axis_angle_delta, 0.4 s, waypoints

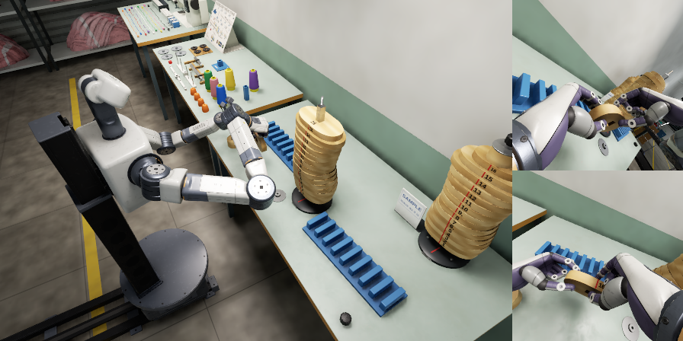R 561 -156 188, 17 25 -95, 94 -34 8, 13, tips 15 27 124, 15 67 126, 7 44 74, -10 40 66, -22 39 59. L 583 -109 159, -34 -94 1, -94 34 -8, 17, tips 15 -30 124, 23 -62 126, 6 -62 125, -10 -43 56, -22 -42 50. Base. Camera -110 -998 998, 44 58 -69, 76 -65 -6

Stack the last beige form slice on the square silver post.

right position: 0.0 0.0 0.0; rotation: 0.15 -0.71 0.69 0.7; gripper: 0.0; thumb: 0.1 0.6 -0.1; index: 0.1 -0.8 -0.2; middle: 0.0 -0.1 -0.1; ring: 0.0 0.1 -0.1; little: 0.0 0.0 0.0
left position: 0.0 0.0 0.1; gripper: 0.2; thumb: 0.3 -2.2 -0.8; index: -0.2 1.3 -0.4; middle: -0.1 1.0 -0.4; ring: 0.0 0.0 0.1; little: 0.1 0.1 0.1
base: -0.1 0.0 0.0
